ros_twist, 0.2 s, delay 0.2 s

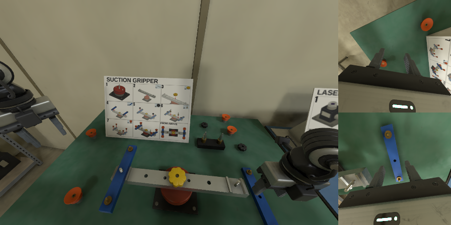R 276 -272 66, 0 0 -100, 3 -100 0, 55. L 329 411 171, -1 0 -100, 82 -57 0, 54. Base. Head 5 38. Camera 126 8 454, 79 7 -61, 9 -100 0

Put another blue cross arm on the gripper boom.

right_twist: {linear: {x: 0.000, y: 0.000, z: -0.045}, angular: {x: 0.00, y: 0.00, z: 0.00}}
right_gripper: {position: 0.055}
left_twist: {linear: {x: 0.000, y: 0.000, z: 0.000}, angular: {x: 0.00, y: 0.00, z: 0.00}}
left_gripper: {position: 0.054}
cmd_vel: {linear: {x: 0.000, y: 0.000}, angular: {z: 0.00}}
head: {pan: 0.00, tilt: 0.00}
